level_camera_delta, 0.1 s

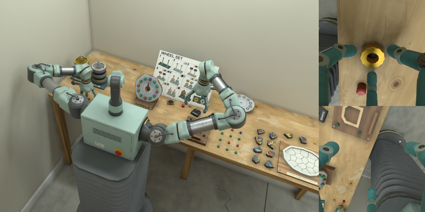R 317 1097 1157, -1 100 0, -50 0 -86, 110, tips 0 -63 147, 54 31 147, -54 31 147. L -347 1384 1433, 0 100 0, -34 0 94, 54, tips 0 35 146, 30 -18 147, -30 -17 147. Base. Camera 1409, 7 70 71, 100 -10 0

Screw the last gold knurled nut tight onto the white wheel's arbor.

R500500500500500500501t500499500i501500500m500501500 L500509500500500500501t500500500i500500500m499500500 B500500500
